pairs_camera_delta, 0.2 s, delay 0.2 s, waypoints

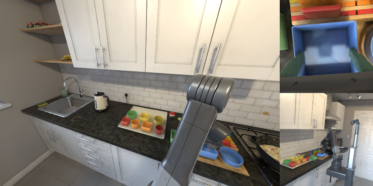R 457 371 656, 12 73 68, 94 13 -31, 92. Base. Camera 691, 0 -92 -40

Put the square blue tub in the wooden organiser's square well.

position x=-2 y=-1 z=+2 rotation rx=-0.3 ry=+0.0 rz=+0.3 grip=+3
